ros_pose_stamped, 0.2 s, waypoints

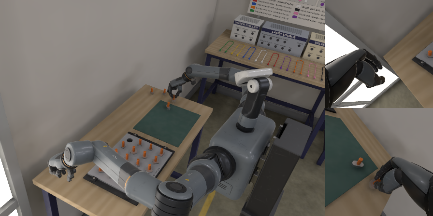R 615 -476 44, -1 0 -100, 87 49 -1, 4, tips 17 35 123, 24 56 125, 6 56 124, -13 40 63. L 522 456 187, 0 1 -100, -100 0 0, 23, tips 17 -27 124, 25 -66 125, 6 -66 124, -13 -40 66. Base. Camera -109 901 1043, 41 -71 -58, -82 -56 10
right_pose: {position: {x: 0.6152, y: -0.4756, z: 0.0438}, orientation: {x: -0.505, y: -0.863, z: 0.003, w: 0.002}}
right_gripper: {position: 0.0040}
right_thumb: {thumb_x: 0.0166, thumb_y: 0.0353, thumb_z: 0.1228}
right_index: {index_x: 0.0243, index_y: 0.0556, index_z: 0.1246}
right_middle: {middle_x: 0.0056, middle_y: 0.0561, middle_z: 0.1242}
right_ring: {ring_x: -0.0132, ring_y: 0.0402, ring_z: 0.0629}
left_pose: {position: {x: 0.5223, y: 0.4559, z: 0.1872}, orientation: {x: -0.707, y: 0.707, z: 0.002, w: 0.002}}
left_gripper: {position: 0.0225}
left_thumb: {thumb_x: 0.0168, thumb_y: -0.0270, thumb_z: 0.1237}
left_index: {index_x: 0.0252, index_y: -0.0659, index_z: 0.1246}
left_middle: {middle_x: 0.0056, middle_y: -0.0661, middle_z: 0.1242}
left_ring: {ring_x: -0.0131, ring_y: -0.0403, ring_z: 0.0665}
base: {forward: 0.0000, left: 0.0000, turn_left: 0.000}

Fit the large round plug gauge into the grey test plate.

right_pose: {position: {x: 0.6146, y: -0.4689, z: 0.0743}, orientation: {x: -0.505, y: -0.863, z: 0.003, w: 0.001}}
right_gripper: {position: 0.0000}
right_thumb: {thumb_x: 0.0175, thumb_y: 0.0436, thumb_z: 0.1202}
right_index: {index_x: 0.0242, index_y: 0.0499, index_z: 0.1226}
right_middle: {middle_x: 0.0056, middle_y: 0.0510, middle_z: 0.1222}
right_ring: {ring_x: -0.0132, ring_y: 0.0402, ring_z: 0.0607}
left_pose: {position: {x: 0.5221, y: 0.4562, z: 0.1872}, orientation: {x: -0.707, y: 0.707, z: 0.001, w: 0.002}}
left_thumb: {thumb_x: 0.0169, thumb_y: -0.0269, thumb_z: 0.1238}
left_index: {index_x: 0.0248, index_y: -0.0662, index_z: 0.1253}
left_ring: {ring_x: -0.0134, ring_y: -0.0407, ring_z: 0.0660}
